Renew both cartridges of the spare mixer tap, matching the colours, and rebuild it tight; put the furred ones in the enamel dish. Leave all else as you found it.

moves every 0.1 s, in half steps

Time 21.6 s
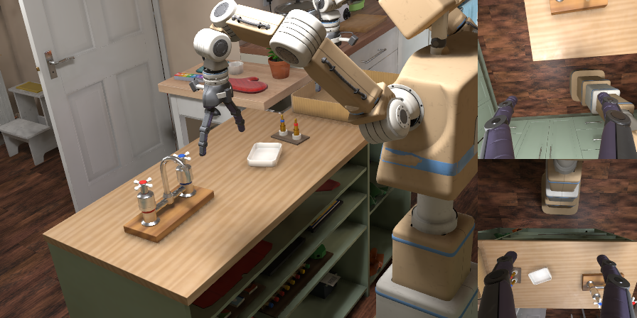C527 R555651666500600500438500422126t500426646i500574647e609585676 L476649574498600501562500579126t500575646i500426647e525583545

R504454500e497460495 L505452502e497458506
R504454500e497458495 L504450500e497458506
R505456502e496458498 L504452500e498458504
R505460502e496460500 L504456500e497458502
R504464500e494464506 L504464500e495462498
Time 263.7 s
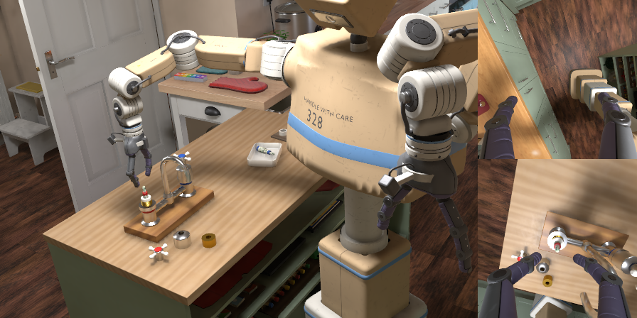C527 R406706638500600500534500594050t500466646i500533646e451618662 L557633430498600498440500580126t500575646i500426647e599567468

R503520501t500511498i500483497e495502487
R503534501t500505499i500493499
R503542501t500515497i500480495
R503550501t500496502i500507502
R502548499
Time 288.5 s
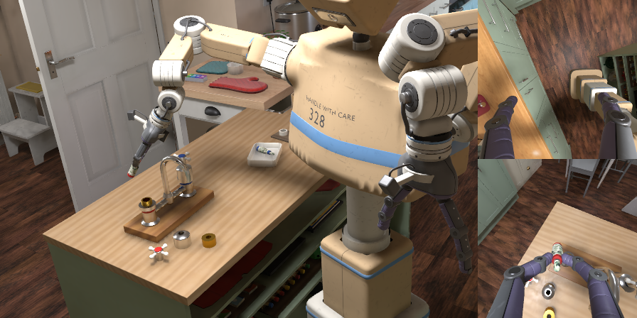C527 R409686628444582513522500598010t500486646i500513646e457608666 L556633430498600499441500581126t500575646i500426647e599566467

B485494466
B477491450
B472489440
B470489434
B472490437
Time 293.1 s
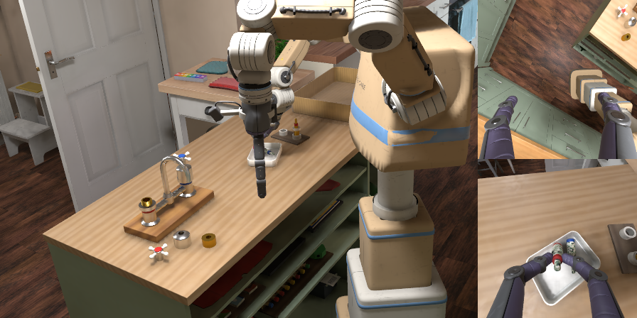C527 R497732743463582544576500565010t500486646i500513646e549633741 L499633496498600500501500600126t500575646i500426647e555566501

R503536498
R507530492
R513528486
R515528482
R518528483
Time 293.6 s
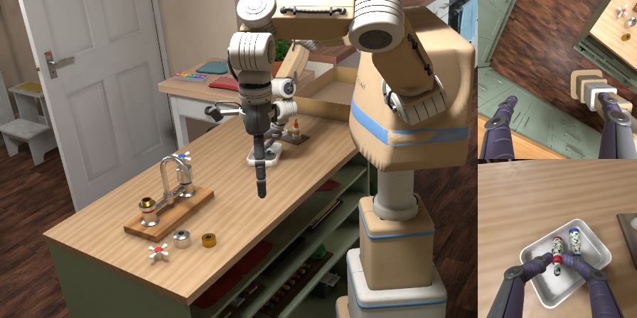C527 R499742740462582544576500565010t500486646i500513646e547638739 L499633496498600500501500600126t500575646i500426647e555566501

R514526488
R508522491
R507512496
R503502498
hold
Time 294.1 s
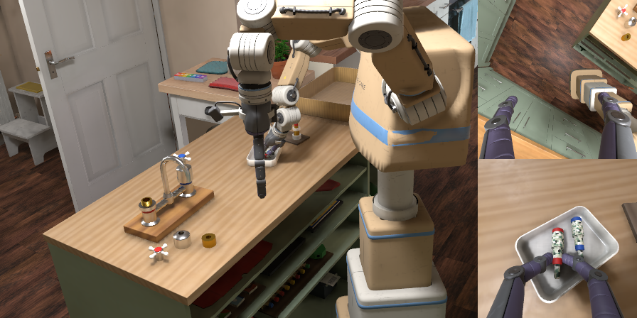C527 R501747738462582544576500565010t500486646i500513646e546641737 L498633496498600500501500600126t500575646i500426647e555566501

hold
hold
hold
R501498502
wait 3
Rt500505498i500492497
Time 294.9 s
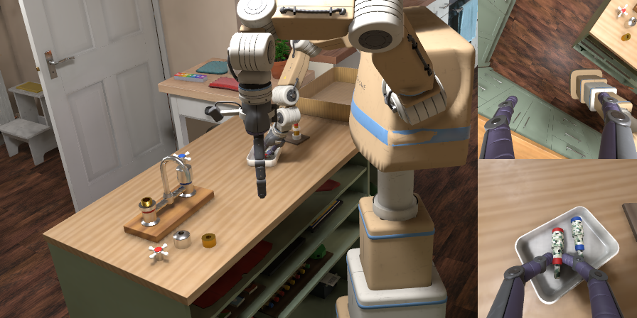C527 R501747739462582544576500565010t500486646i500513646e546641737 L499633496498600500501500600126t500575646i500426647e555566501

Rt500501500i500499500
Rt500498500i500502500
Rt500496500i500504500
hold
hold
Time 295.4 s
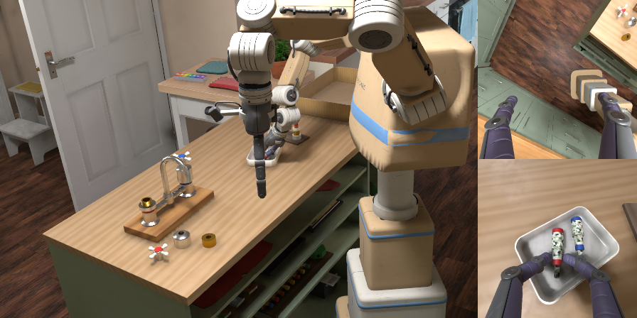C527 R501747739462582543576500565019t500482646i500517647e546641737 L499633496498600500501500600126t500575646i500426647e555566501

Rt500499500
Ri500501500
R502490499
R502476499
R503456501498504501500
R503434505492512502500
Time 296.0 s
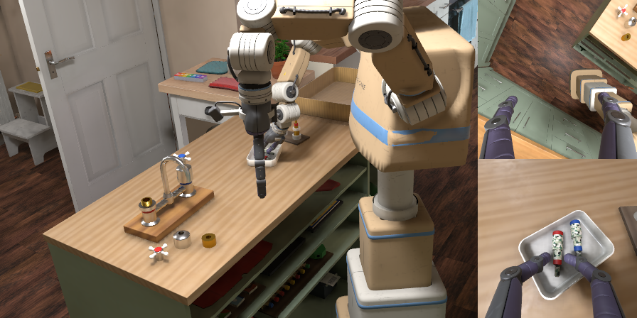C527 R501742739463582543576501565020t500481646i500518647e547639739 L498633496498600500501500600126t500575646i500426647e555566501

R513434515481524504500
R530450536471538505500
R543468556464552505500
R553474569459560505500
R559476577458564503500
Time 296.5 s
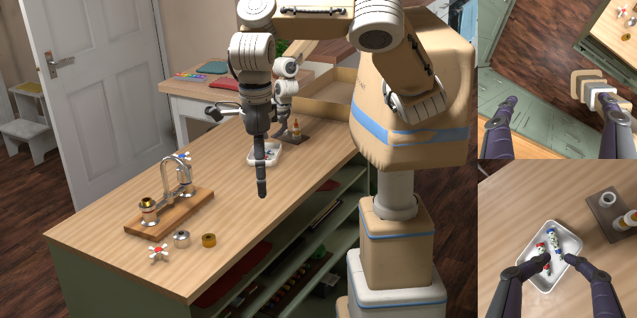C527 R509731749474591532594517529020t500481646i500518647e564629749 L499633496498600500501500600126t500575646i500426647e555566501

R559476577461566499500
R559476577465566495500
R558476575467568494500
R557478573470568492500
R558478575473568488500
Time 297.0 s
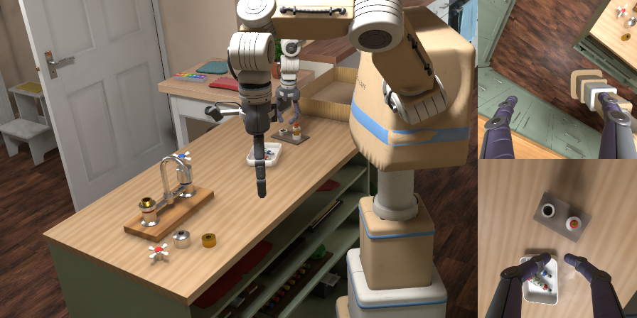C527 R525726770491599511592513463020t500481646i500518647e575625752 L499633496498600500501500600126t500575646i500426647e555567501

R548480560477556488500
R534484540485542490500
R522490522494524494500
R511494507498510497500
hold
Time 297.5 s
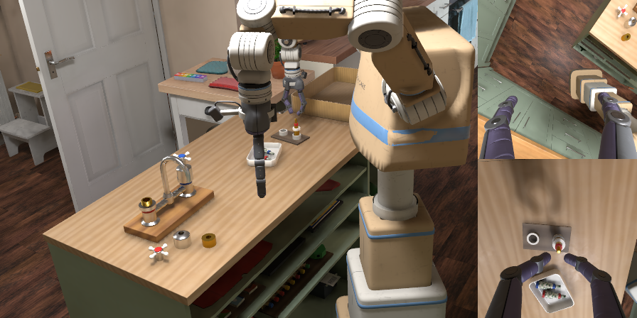C527 R533723780500600500575500434020t500481646i500518647e571626751 L498633497498600500501500600126t500575646i500426647e555567501

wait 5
R502496496
hold
hold
R501496497
hold
hold
hold
hold
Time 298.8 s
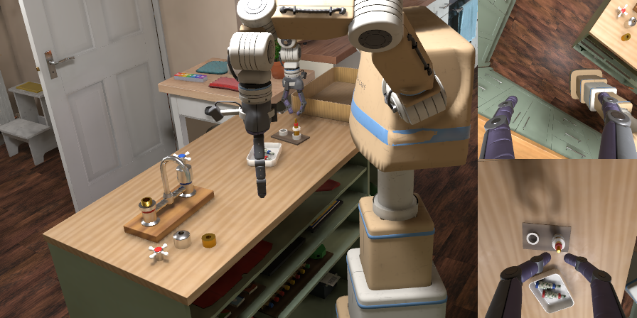C527 R533723780500600500575500434020t500481646i500518647e571626751 L499633497498600500501500600126t500575646i500426647e555567501

R504508495t500494500i500506500
R506524494
R504540495
R502548496i500502500
R502542496
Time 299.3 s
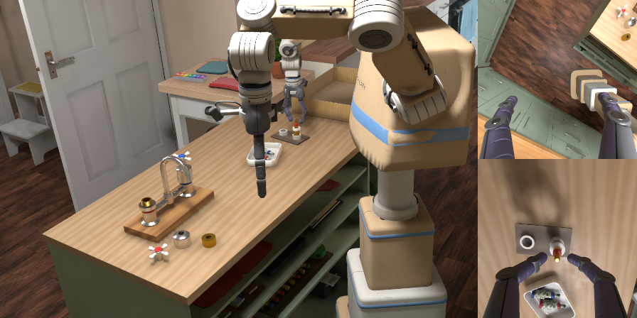C527 R533732779500600500575499434032t500476646i500524647e568630750 L499633497498600500501500600126t500575646i500426647e555567501

R501530497
R502516499
hold
R503496498
hold
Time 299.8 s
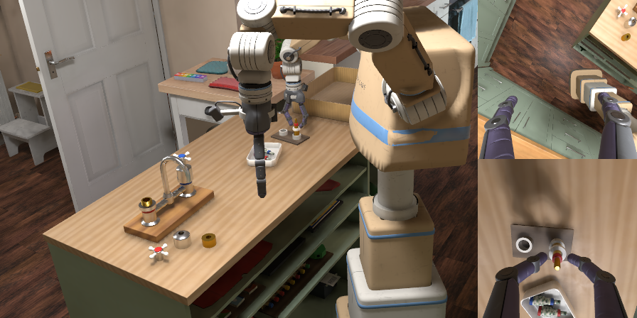C527 R533736779500600500575500434032t500476646i500524647e566632749 L499633497498600500501500600126t500575646i500426647e555566501

Rt500505500i500495500
hold
Rt500505500i500495500
Rt500505500i500495500
Rt500505500i500495500
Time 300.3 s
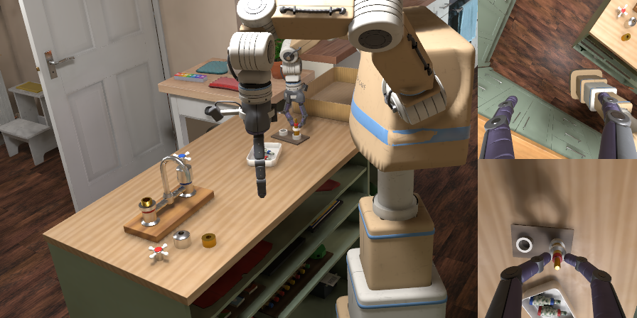C527 R533736779500600500575500434018t500483646i500518647e566632749 L499633497498600500501500600126t500575646i500426647e555566501

Rt500505500i500495500
Rt500505500i500495500
Rt500501500i500499500
Rt500506497i500491496
Rt500511495i500484493
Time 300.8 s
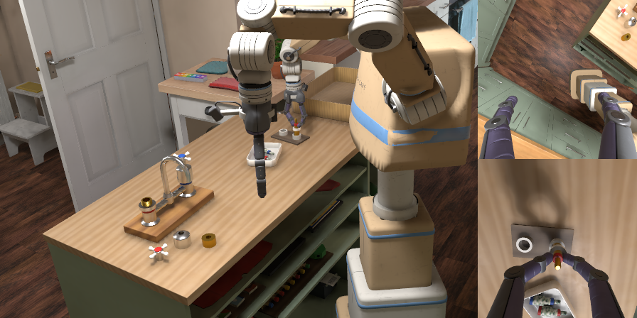C527 R533736779500600500575500434012t500486646i500514647e566632749 L499633497498600500501500600126t500575646i500426647e555566501

R502494496t500514493i500479490
R502484496
R502470499501496502500t500514494
R502458499501486502500
R503450498500470500500i500479491
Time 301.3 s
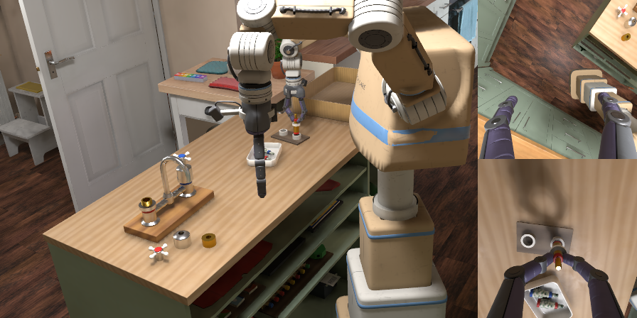C527 R533730779499600500579501439010t500487645i500514646e569629750 L499633497498600500501500600126t500575646i500426647e555567501

R507452505499444498500
R511454512499422498500
R516460521500414500500
R521462525500412500500
R523464528502410499500
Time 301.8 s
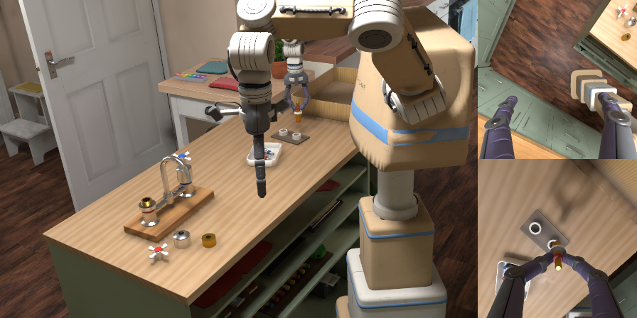C527 R537719785500600500600500507010t500487645i500514646e572625751 L499633497498600500501500600126t500575646i500426647e555567501

R522464527502410499500
R519468521500424500500
R516474516500440500500
R509484508500466500500
hold
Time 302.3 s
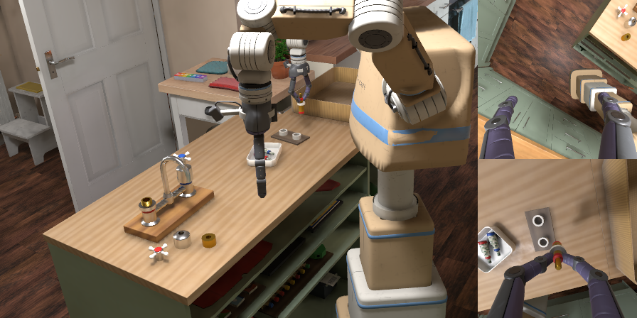C527 R540714790500600500583500556010t500487645i500514646e573624751 L499633497498600500501500600126t500575646i500426647e555567501

hold
hold
B501501504
B506506517
B512512534
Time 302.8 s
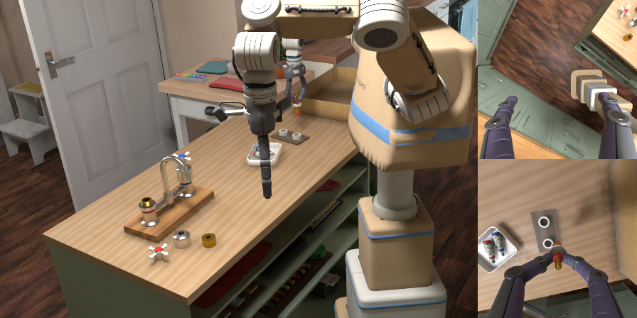C527 R533714787500600500581500559010t500487645i500514646e569624750 L502633493498600499497501600126t500575646i500426647e556567500

B518518550
B521522561
B523524566
B521522563
B519520556
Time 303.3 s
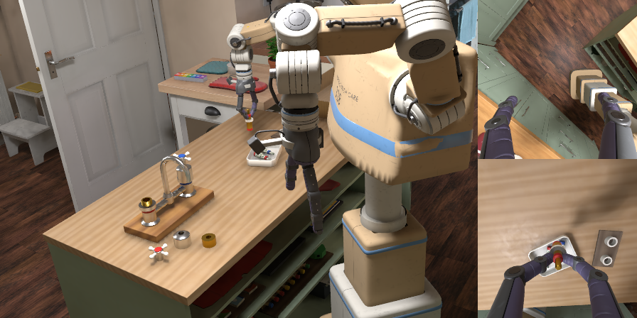C527 R484714756500600500566500575010t500487646i500514646e530624731 L518634462498600499475500597126t500575646i500426647e570567483

B515515543
B509509525
B504504512
B506503516
B513506532
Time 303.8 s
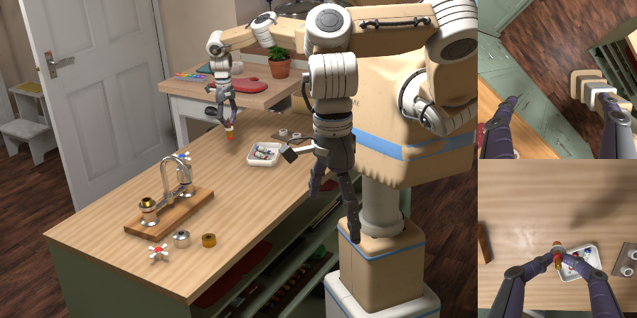C527 R467714743500600500559500581010t500487646i500514646e512624719 L529633454498600499466500594126t500575646i500426647e579566477

B520511548
B524514558
B526515564
B527515565
B524513557
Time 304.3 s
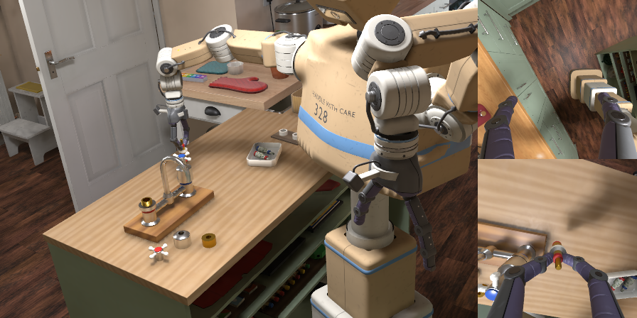C527 R426714702500600500540500592010t500487646i500514646e478624692 L550634433498600499446500584126t500575646i500426647e593567468

B519511546
B511506528
hold
hold
hold
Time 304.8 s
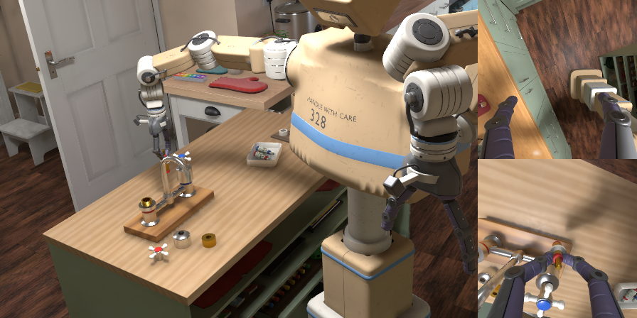C527 R416714689500600500533500594010t500487646i500514646e465624678 L558633429498600498441500581126t500575646i500426647e601566466

hold
hold
hold
hold
hold
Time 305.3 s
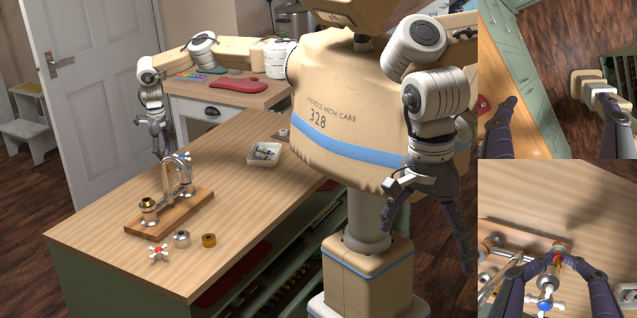C527 R416714689500600500533500594010t500487646i500514646e465624678 L557633429498600499441500581126t500575646i500426647e600567466

hold
hold
R493494492
R480492481
R465488462
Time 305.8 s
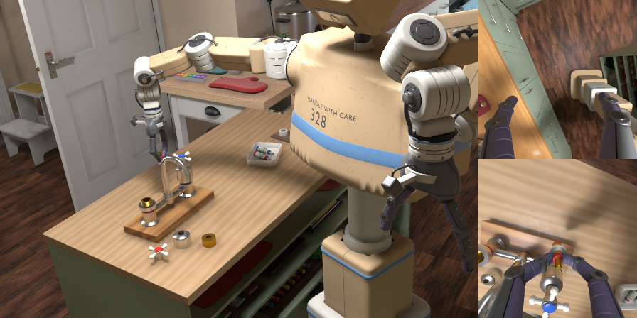C527 R413713687500600500533500594010t500487646i500514646e463624675 L557633429498600498441500581126t500575646i500426647e600567466

R456486442
R460484421
R477484410
R490482402
R503484400e494484490
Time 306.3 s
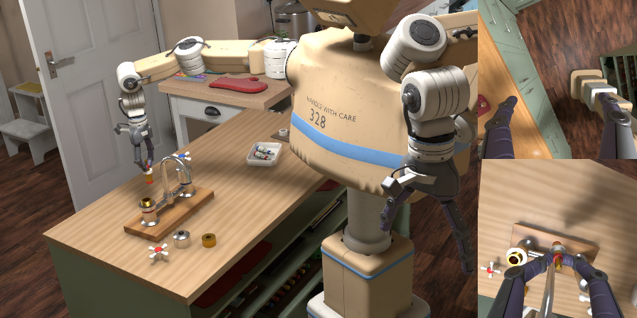C527 R405710664500600500533500594010t500487646i500514646e456623665 L557633429498600498441500581126t500575646i500426647e600566466

R507484399
R506484398
R506484405e483488466
R506486414e483482461
R505488435e484486468
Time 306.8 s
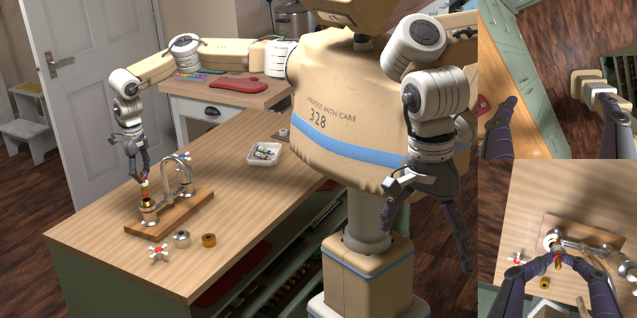C527 R406707639500600500533500594010t500487646i500514646e453619659 L557633429499600498441500581126t500575646i500426647e600566466

R505492460500498500500e487494477
R505494484
hold
hold
R503496501498500501500t500513495i500479490
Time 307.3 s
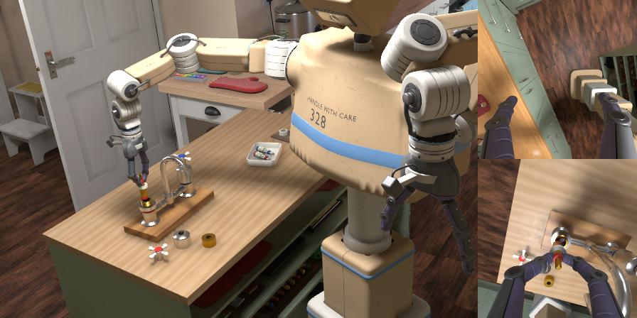C527 R406707636500600501532500595010t500487646i500514646e452618657 L557633429498600498441500581126t500575646i500426647e600566466

hold
R504496500
hold
hold
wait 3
R504502507501500497500t500521489i500468481
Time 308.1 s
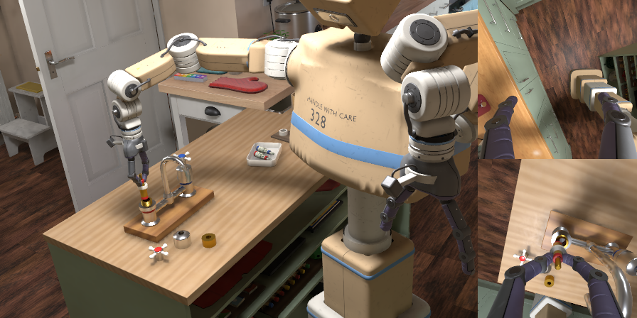C527 R406707636500600500532500595010t500487646i500514646e452619657 L557633429498600498441500581126t500575646i500426647e600566466

R503508514502500495500t500530482i500457469
R505514513502500495500t500531481i500456468
R505516509502500496500
R505518504
R504520502
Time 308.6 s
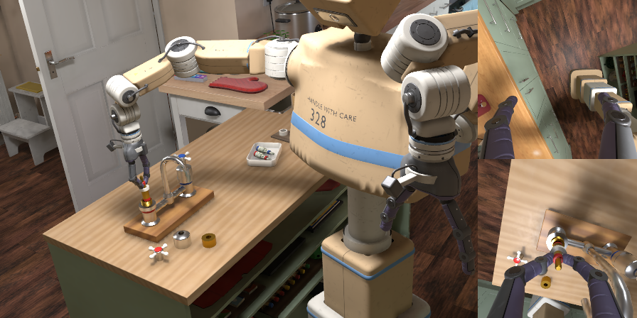C527 R406711638503600501532498595008t500488645i500513645e451620654 L558633429498600498441500581126t500575646i500426647e600566466

R505528502
R506538503i500457471
R507546505
R508556507
R490488503498500501500
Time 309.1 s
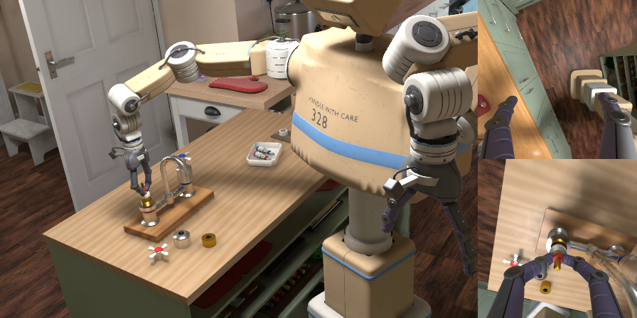C527 R406717638503600502532497595008t500488645i500513644e450624652 L558634428498600499441500581126t500575646i500426647e600567466

hold
hold
R505486497t500531481i500457470
hold
R503488498499500503500
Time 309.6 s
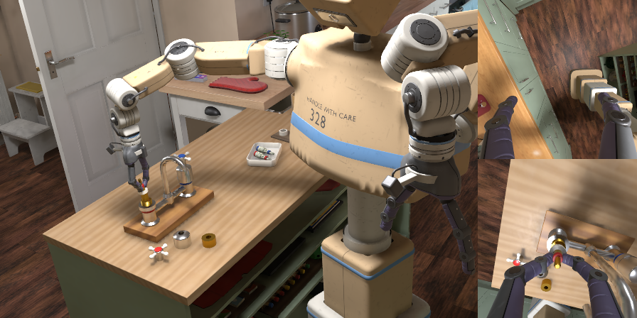C527 R405713638503600501533498595008t500488645i500513645e450622654 L558633429498600498441500581126t500575646i500426647e600566466

R506488499
R509488500500500504500
R511488499498500505500
R511488499498500505500
R509488500
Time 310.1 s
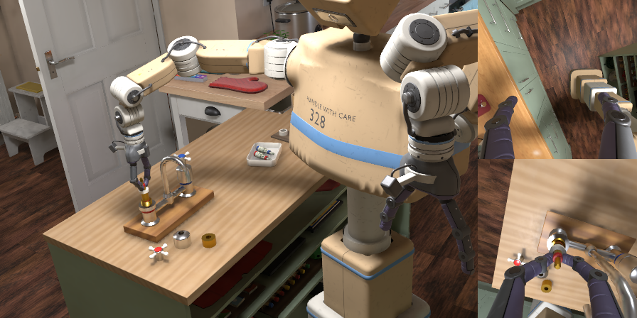C527 R406712638499600500533500595008t500488645i500513645e452621658 L557633429498600498441500581126t500575646i500426647e600566466

hold
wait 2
R504496500
R504500500
R505504502499500498500
R505508502
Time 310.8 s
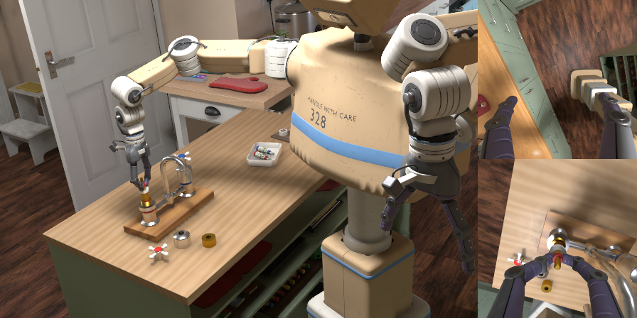C527 R406712638499600500533501594008t500488645i500513645e452621658 L558633429498600498441500581126t500575646i500426647e600566466

R505512502
R504514502502500499500t500530482i500457469
hold
R504510502
hold
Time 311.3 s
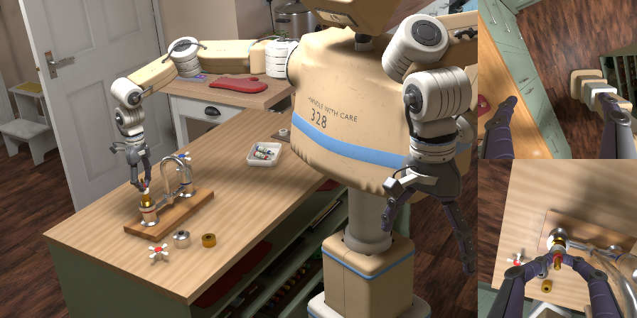C527 R406713638500600500533500594008t500488645i500513645e452622657 L558633429498600499441500581126t500575646i500426647e600566466

hold
R505502504
R505498504499504498500
R502500503499516498500
R502500503500526500500
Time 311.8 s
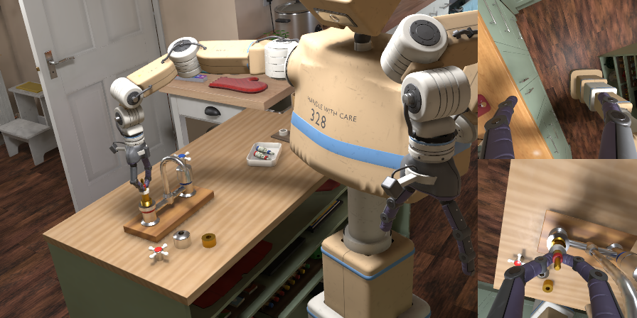C527 R406713638500600500537500593008t500488645i500513645e452622658 L557633429498600499441500581126t500575646i500426647e600566466

R503500501500530500500
R504502500502530499500
R506502499502530499500
R507502501500530500500
R506502503500530500500
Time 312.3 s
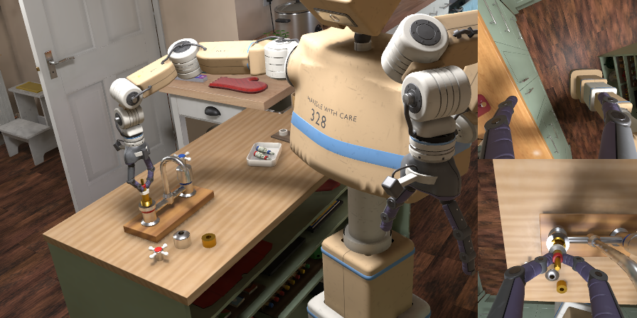C527 R406714638500600500560500580008t500488645i500512645e452623658 L558633429498600499441500581126t500575646i500426647e600566466

R506502503500532500500
R504502502500530500500
R504502502500528500500
R504502502502518499500
hold
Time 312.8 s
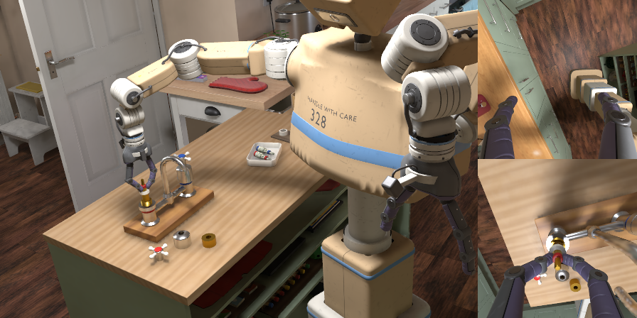C527 R406714638500600500577500563008t500488645i500512645e452623658 L558633429498600498441500581126t500575646i500426647e600566466

hold
R505504502500508500500
R505508502500516500500
R505510504500520500500
R505512504499518498500
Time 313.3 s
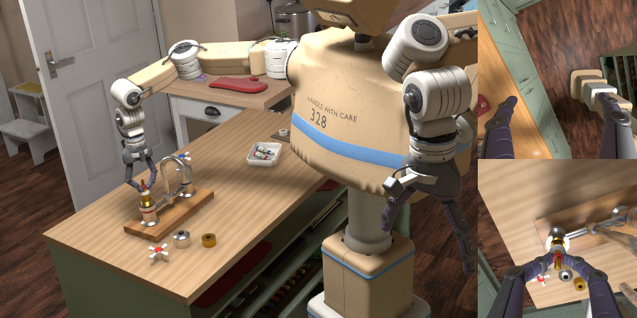C527 R406714638499600500583501556008t500488645i500513645e452624658 L558633429498600499441500581126t500575646i500426647e600566466

R505510504501512497500
hold
hold
hold
R506510503500516500500t500529483i500457468
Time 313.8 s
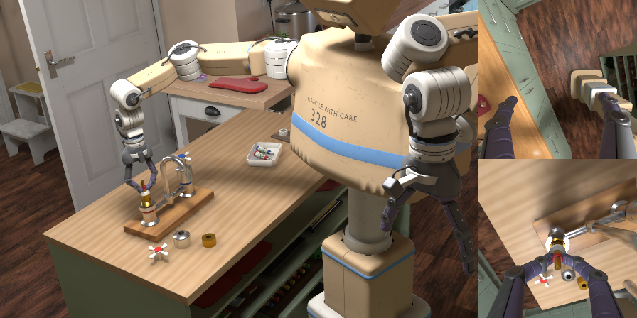C527 R406715638500600500586500551008t500488645i500512645e452624657 L558633429498600499441500581126t500575646i500426647e600566466

R505512502500530500500
R505514502502540499500
R505514502501542497500
R506514503499542498500
R506514503500538500500
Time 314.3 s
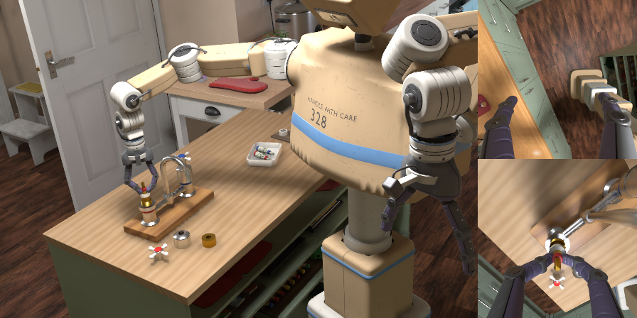C527 R406716638500600500598500521008t500488645i500512645e452626657 L558633429498600499441500581126t500575646i500426647e600566466

R506512503502524499500
hold
R506506503499502498500
hold
hold
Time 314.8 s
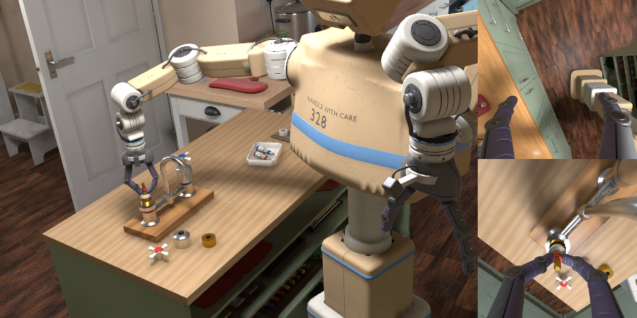C527 R406717638499600500599501510008t500488645i500512645e452627657 L558633429498600499441500581126t500575646i500426647e600566466

R506510503501514497500
R506514503501530497500
R508516502502540499500
R508518502500544500500
R508518502499542498500
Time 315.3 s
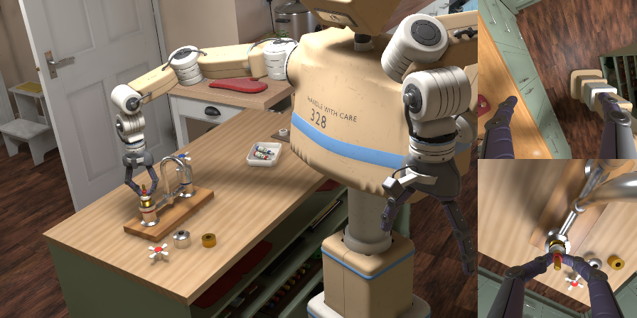C527 R406719638499600500599501484008t500488645i500512645e452628657 L558633429498600499441500581126t500575646i500426647e600566466

R508516502499536498500
R508512502501522497500
R508510502501508497500
hold
hold
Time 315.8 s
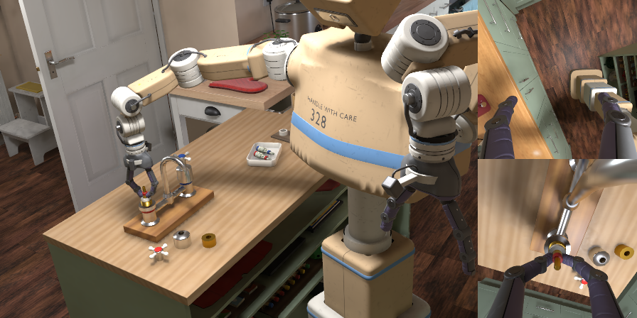C527 R406720638500600500595500467008t500488645i500512645e452629656 L558633429498600499441500581126t500575646i500426647e600566466

R508510502500510500500
R508512502499518498500
R508512502499514498500
Rt500531481i500458471
hold
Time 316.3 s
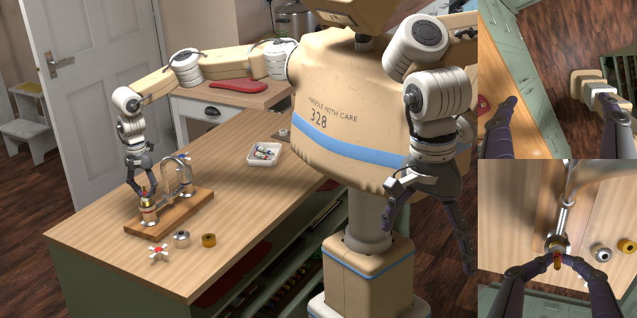C527 R406720638499600500591501459008t500488645i500512645e452629656 L558633429498600499441500581126t500575646i500426647e600566466

hold
R510506501
R507500501
R507494501
R507488501
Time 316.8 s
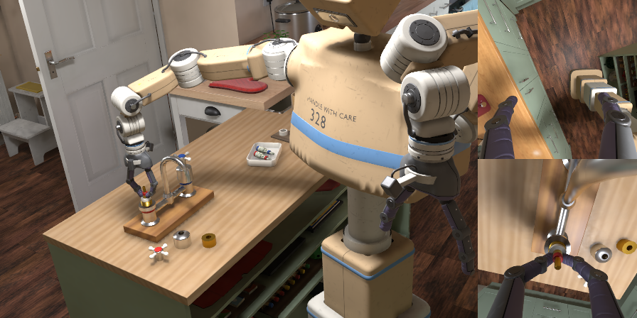C527 R406720638500600500591500459008t500488645i500512645e452629657 L557633429499600498441500581126t500575646i500426647e600566466

hold
R506490499
hold
hold
R506490499
hold
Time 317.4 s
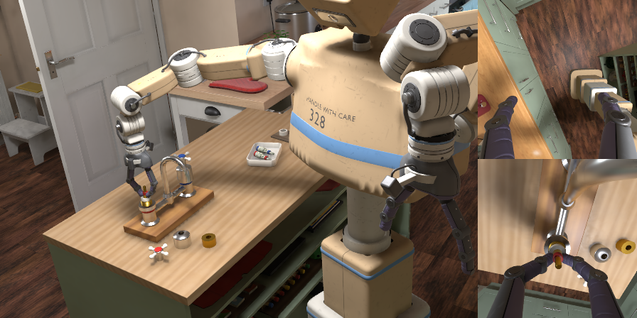C527 R406720638500600500591500459008t500488645i500513646e452629657 L557633429498600498441500581126t500575646i500426647e600566466

hold
Rt500516493i500476488
Rt500500499i500499500
Rt500498500i500502500
Rt500497500i500504500
Rt500491500i500511500
Rt500476499i500522500
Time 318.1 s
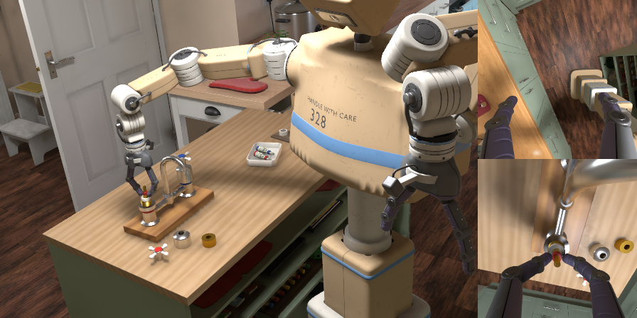C527 R406719638500600500591500459019t500482646i500517646e452629657 L558633429498600498441500581126t500575646i500426647e600566466

Rt500479500
Rt500488500
Ri500505500
hold
R504488500t500501500
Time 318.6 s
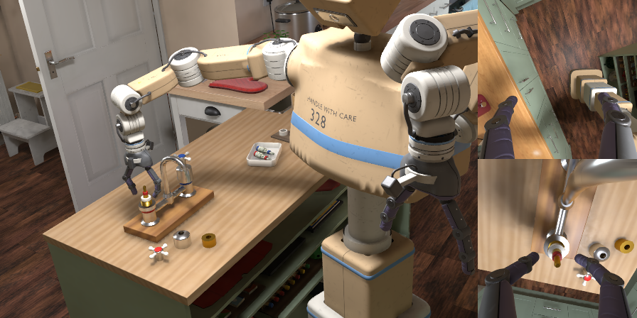C527 R406719638500600500591500459057t500462646i500536646e452629657 L557633429498600498441500581126t500575646i500426647e600566466

R504474500e496482498
R504450500500492500500e497466502
R509426495500478500500e499450507
R529440486502458499500e504460516
R556482473502442499500e512482521
